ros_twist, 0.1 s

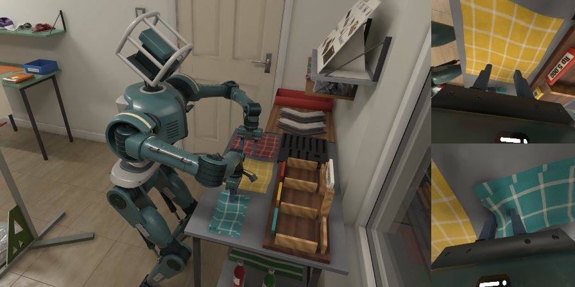R 374 -17 773, 0 -3 -100, -1 -100 3, 30. L 387 198 875, -1 -16 -99, 100 0 0, 48. Base. Camera 560 -959 1629, -24 82 -52, 96 29 2

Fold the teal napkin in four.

right_twist: {linear: {x: 0.000, y: -0.009, z: 0.000}, angular: {x: 0.00, y: 0.00, z: 0.00}}
right_gripper: {position: 0.028}
left_twist: {linear: {x: 0.000, y: 0.000, z: 0.000}, angular: {x: 0.00, y: 0.00, z: 0.00}}
left_gripper: {position: 0.048}
cmd_vel: {linear: {x: 0.000, y: 0.000}, angular: {z: 0.00}}
